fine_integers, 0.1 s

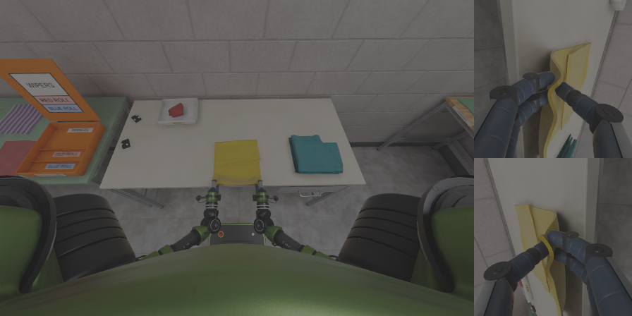R 389 -126 859, 84 0 -55, -55 0 -84, 0, tips 0 -9 145, 12 2 147, -12 4 146. L 391 123 859, 84 0 -55, 55 0 84, 0, tips 0 10 146, 12 -7 148, -12 -5 147. Base. Head 0 62. Camera 95 0 1725, 47 0 -88, 0 -100 0
38903,-12637,85869,-16246,16223,-8799,0,0,-857,14528,1151,203,14661,-1152,447,14611,39065,12348,85916,16245,16203,8759,0,0,1027,14585,1151,-651,14768,-1152,-459,14658,0,0,0,-9,10826

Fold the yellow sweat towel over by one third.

40192,-12640,87581,-16724,16698,-8312,0,0,2457,12296,1151,-2374,13027,-1151,-1979,13216,40252,12346,87629,16722,16679,8273,26,0,-2371,12352,1151,2192,13090,-1151,2069,13132,8,1,1,-19,10825
